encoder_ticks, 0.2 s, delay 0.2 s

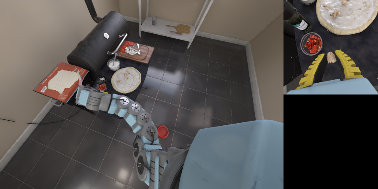R joints -13 9 36 23 44 -39 -94, 630 -274 812, 5 -44 -90, -100 -9 -2, 23. Torso joints 170. Base. Camera 239 -58 1497, 13 -40 -91, -95 -31 0
1895,2146,2462,2304,2544,1608,974,23,170,0,0,2048

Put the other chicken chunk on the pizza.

2127,2130,2426,2369,2564,1617,832,18,169,0,0,2048
